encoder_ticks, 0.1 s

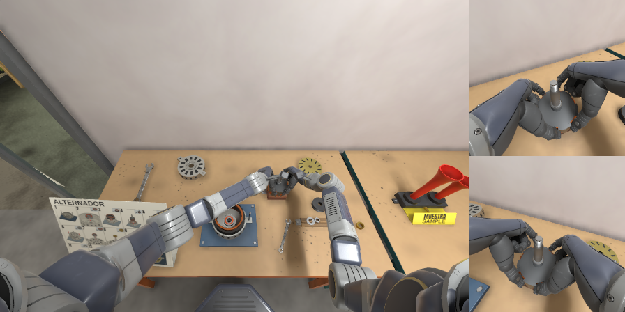R joints 35 22 -26 60 49 -52 -19, 563 -217 80, -1 49 -87, 100 0 -1, 55, tips 13 -1 125, 14 93 126, 6 45 62, -10 43 56, -22 42 51. L joints -20 43 -51 35 8 -28 77, 565 -180 79, 0 -47 -88, -100 0 0, 56, tips 13 2 125, 14 -91 126, 6 -45 62, -10 -42 56, -22 -42 51. Torso joints 804. Base. Head 0 50. Camera 114 -2 811, 64 0 -77, 0 -100 0
2444,2296,1749,2732,2611,1461,1832,55,13,-1,125,14,93,126,6,45,62,-10,43,56,-22,42,51,1817,2535,1466,2451,2142,1731,2927,56,13,2,125,14,-91,126,6,-45,62,-10,-42,56,-22,-42,51,804,0,0,2048,2049,2616

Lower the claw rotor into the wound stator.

2454,2288,1749,2798,2586,1417,1869,40,17,36,122,18,56,123,6,45,62,-10,43,56,-22,42,51,1848,2528,1466,2534,2147,1675,2906,40,17,-34,124,18,-55,122,6,-45,62,-11,-42,56,-21,-41,51,805,0,0,2048,2049,2616
